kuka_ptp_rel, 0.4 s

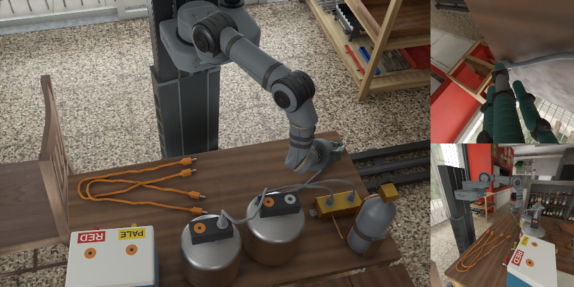R joints 4 -26 87 84 66 64 -98, 457 344 48, -31 75 -58, 23 -54 -81, 31. Torso joints 871. Base. Camera 1185 -429 1265, -58 25 -77, 39 92 1

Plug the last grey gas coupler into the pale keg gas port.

PTP_REL {A1 -2.69, A2 -0.11, A3 4.14, A4 -4.08, A5 2.94, A6 -0.46, A7 0.09}
